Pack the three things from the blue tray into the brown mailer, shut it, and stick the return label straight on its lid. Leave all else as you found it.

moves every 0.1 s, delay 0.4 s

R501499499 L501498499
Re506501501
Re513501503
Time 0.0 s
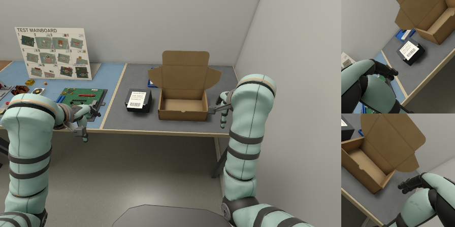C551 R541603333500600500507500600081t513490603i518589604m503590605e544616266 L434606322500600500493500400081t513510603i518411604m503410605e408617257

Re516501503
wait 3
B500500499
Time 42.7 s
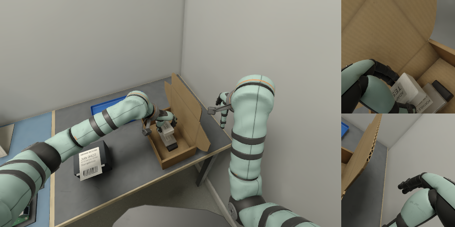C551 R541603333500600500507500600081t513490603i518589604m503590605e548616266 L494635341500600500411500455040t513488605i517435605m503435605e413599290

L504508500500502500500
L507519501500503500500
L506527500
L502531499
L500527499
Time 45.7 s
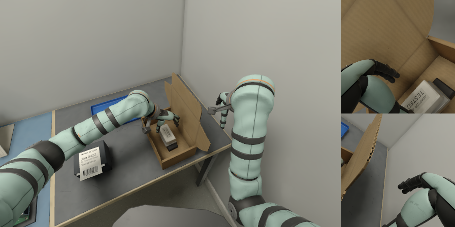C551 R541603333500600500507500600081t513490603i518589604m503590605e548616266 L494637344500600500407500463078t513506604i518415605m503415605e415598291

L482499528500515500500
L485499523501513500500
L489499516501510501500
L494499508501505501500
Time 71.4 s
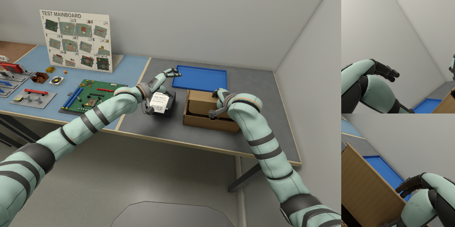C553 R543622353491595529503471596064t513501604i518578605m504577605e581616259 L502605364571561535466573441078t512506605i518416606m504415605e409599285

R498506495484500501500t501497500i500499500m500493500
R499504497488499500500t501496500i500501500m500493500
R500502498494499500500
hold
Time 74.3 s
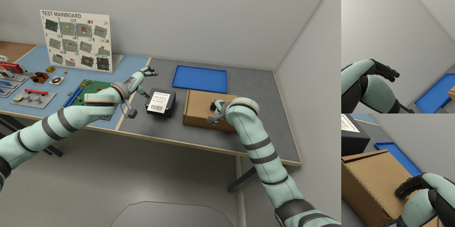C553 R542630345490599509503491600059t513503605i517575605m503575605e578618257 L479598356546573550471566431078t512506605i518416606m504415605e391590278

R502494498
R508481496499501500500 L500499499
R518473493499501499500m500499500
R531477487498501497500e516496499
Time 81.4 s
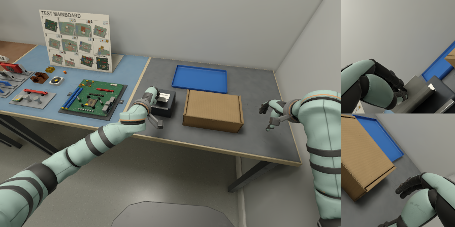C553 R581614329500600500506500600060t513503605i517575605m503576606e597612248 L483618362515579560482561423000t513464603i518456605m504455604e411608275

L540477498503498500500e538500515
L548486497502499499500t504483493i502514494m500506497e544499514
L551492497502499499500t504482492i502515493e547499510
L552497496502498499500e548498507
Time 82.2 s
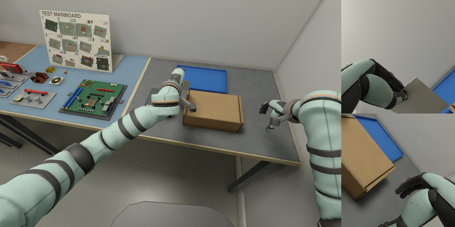C553 R581614329500600500506500600060t513503605i517575605m503576606e597612248 L510601365513576563485565425000t512464603i517457605m503456604e434605288

L542504496t504477488i497516491m501509495e531475511
L530505498e522477510
L515502499e512486506
hold
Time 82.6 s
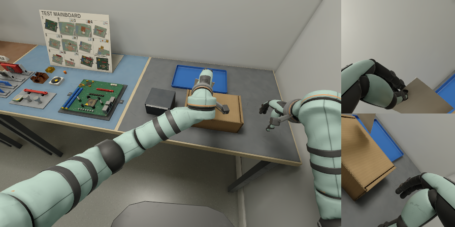C553 R581614328500600500507500600060t513503605i517575605m503576606e597612248 L534601364512575565487566426000t513464603i519458604m503456604e456602289

hold
L498499499500500500500
hold
hold
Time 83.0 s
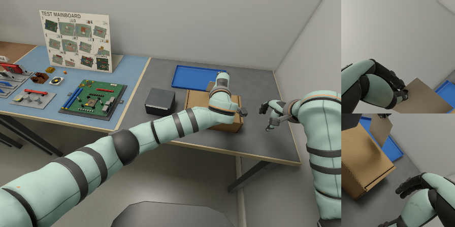C553 R581614329500600500506500600060t513503605i517575605m503576606e597612248 L545603364512574566487567427000t512464603i519458604m503456604e466594293

L500503500500498499500
L500507500500497498500e505497500
L499508499500498498500e502496502
L498507498e500497503
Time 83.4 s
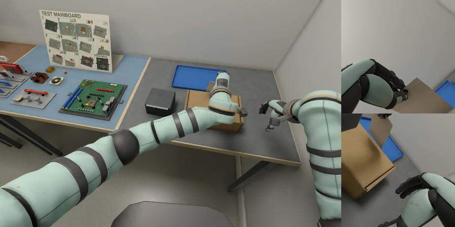C553 R581614329500600500506500600060t513503605i517575605m503576606e597613248 L545603364512575566487567427000t512464603i518458604m503456604e466594293

L497508491e497501502
L496510483e494504500
L495513480e493505499
L496516481e494505499
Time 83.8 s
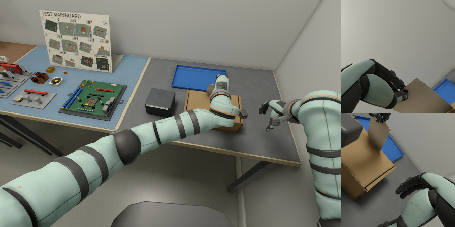C553 R581614329500600500506500600060t513503605i517575605m503576606e597613248 L545607364511574566491567426000t512464603i519458604m503456604e467593293

L496519484e496503500
L497520487e498502500
L498520490e500502498
L498518493t503483492i498513494m501507496e502501499
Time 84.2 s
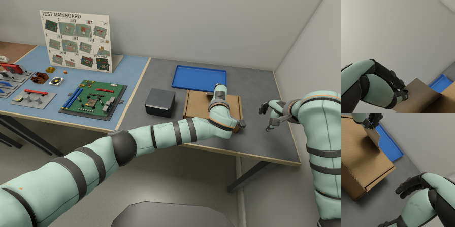C553 R581614329500600500506500600060t513503605i517575605m503576606e597613248 L544613357511574566491567426000t512464603i519458604m503456604e464595293

L498510496t501494498i499504498m501502499e502500500
Lt500501500i501500500m500499500e501500500
Lt500501500i501499500m500499500
Lt500502500i501498500m499498500
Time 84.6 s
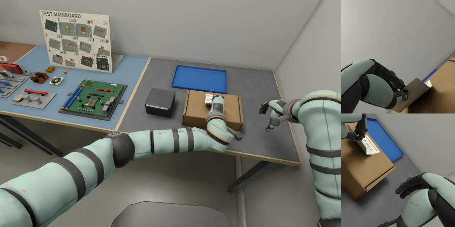C553 R581614329500600500506500600060t513503605i517575605m503576606e597613248 L543622352511574566491567426000t512464603i518458604m503456604e463596292

Lt500502500i500498500m500497500
Lt500506500i500494500m500494500
Lt500512500i500490500m500491500
Lt500513501i500491501m501492501
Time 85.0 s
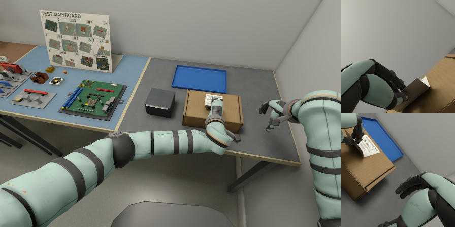C553 R581614329500600500506500600060t513503605i517575605m503576606e597612248 L543624352511574566491567426000t512466604i519456605m503455604e463596292

Lt501512501i499493501
hold
Lt501505500
Lt501502500
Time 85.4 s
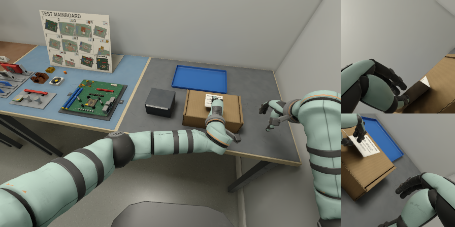C553 R581614329500600500506500600060t513503605i517575605m503576606e597613248 L543624352511574566491567426013t512474604i519449605m502447604e463596292

Lt501500500
Lt502498500
Lt502497500
Lt502496500
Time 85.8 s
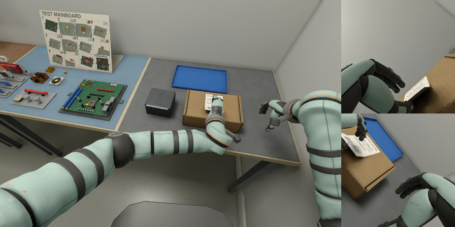C553 R581614329500600500506500600060t513503605i517575605m503576606e597613248 L543624352511574566491567426026t512483604i518444606m503444605e463596292

hold
Lt501497500
Lt501497500
hold
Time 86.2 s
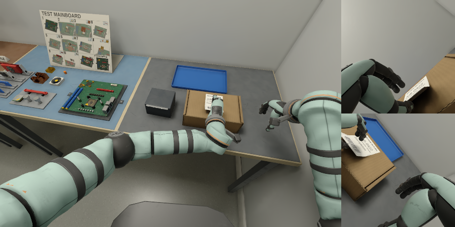C553 R581614329500600500506500600060t513503605i517575605m503576606e597613248 L543624352511574566491567426025t512482604i518444606m503444605e463596292

L498498499
hold
hold
hold
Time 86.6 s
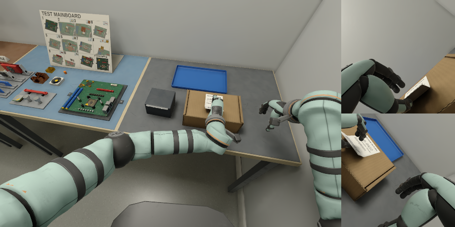C553 R581614329500600500506500600060t513503605i517575605m503576606e597613248 L543624352511574566491567426021t513478604i518444606m503444605e463596292

L497492491498501500500i500499500m500499500
L496486486495503501500t500501501
L499490500492507501500
L502496517488511501500e491478521
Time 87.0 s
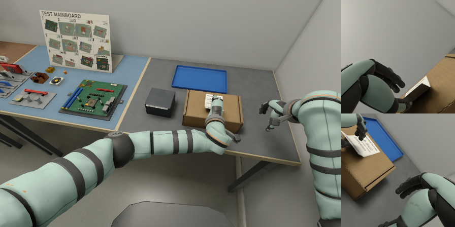C553 R581614329500600500506500600060t513503605i517575605m503576606e597613248 L543624352511574566491567426020t514477604i518444606m503444605e462596292

L503499526486513501500t499501500
L504499528486513501500
L504501528486512501500
L504502529486512501500
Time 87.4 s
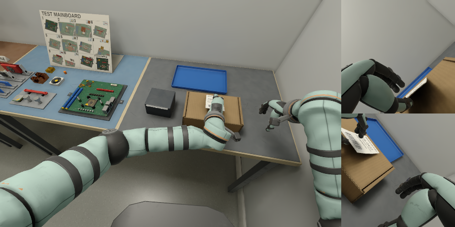C553 R581614329500600500506500600060t513503605i517575605m503576606e597613248 L543621351515580557484559421022t514478605i518443606m503443605e459596294

L503503529486512501500t499500499
L503505528488511501500
L502509519492508500500
L500513509
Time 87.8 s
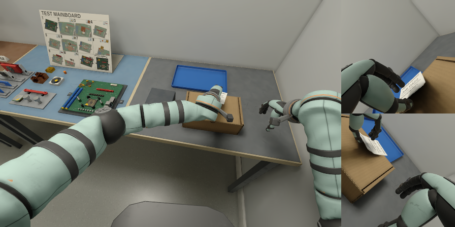C553 R581614328500600500506500600060t513503605i517575605m503576606e597612248 L545623363522591535468541415023t513479605i518443606m503443605e457584302

L499509502499501499500
L497503497t501500500
L496504487t500501501e489504503
L495503476t500503501
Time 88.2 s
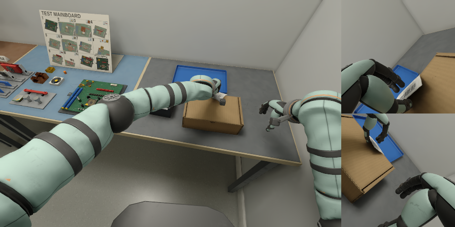C553 R581614328500600500506500600060t513503605i517575605m503576606e597612248 L547627372525595518455528415023t512478604i518443606m503443605e464574304

L493502469t501507502
L493501465t501511502i500498500m500499500
L493501464t501513503
L492498467t500515502i500498500m500498500
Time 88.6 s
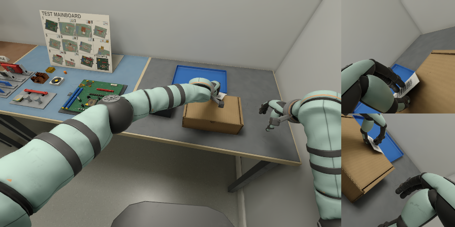C553 R581614329500600500506500600060t513503605i517575605m503576606e597613248 L546628369525595517455527415016t512472603i518443606m503443605e464575305

L487484479t500521501i500493500m500493500e479499504
L481468491t500526499i500488500m500488500e475486510
L472460498t501526497i500484500m500484500
L466459501t500521496
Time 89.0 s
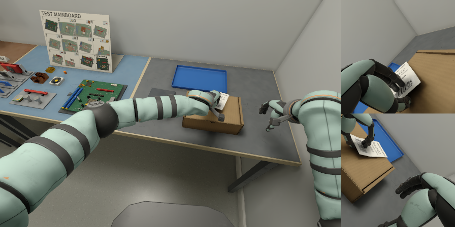C553 R581614329500600500506500600060t513503605i517575605m503576606e597613248 L544628355526595518455528415022t513476604i518442606m503441605e453581305

L468464502t501513497
L475472501t501505499
L486484500t501499500
Lt500495501
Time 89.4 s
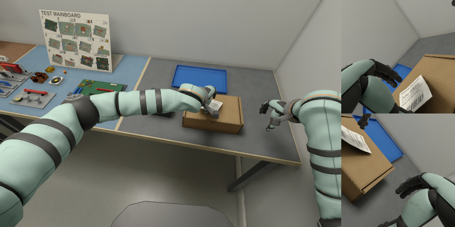C553 R581614328500600500506500600060t513503605i517575605m503576606e597612248 L534615352526595517455528415064t514505604i518428606m503428605e441577307

L499498499t499492501
Lt499493501
Lt499492501
Lt499493501
